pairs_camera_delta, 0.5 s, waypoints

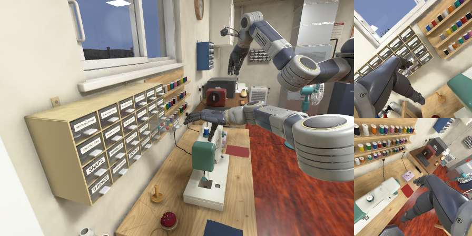R 286 -229 882, -2 96 27, 1 -27 96, 96, tips 15 -12 123, 21 106 124, 4 106 125, -13 107 122, -28 104 102. L 93 50 737, -46 70 54, 75 64 -19, 96, tips 15 12 123, 21 -106 124, 4 -106 125, -13 -107 122, -28 -104 102. Camera 306, -5 -94 -34

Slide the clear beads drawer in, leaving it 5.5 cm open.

R: position x=+0 y=+0 z=+0 rotation rx=+0.0 ry=+0.0 rz=+0.1 | L: position x=-3 y=+0 z=+0 rotation rx=+0.2 ry=-0.3 rz=+0.2 index index_x=+0 index_y=+0 index_z=+0 middle middle_x=+0 middle_y=+0 middle_z=+0
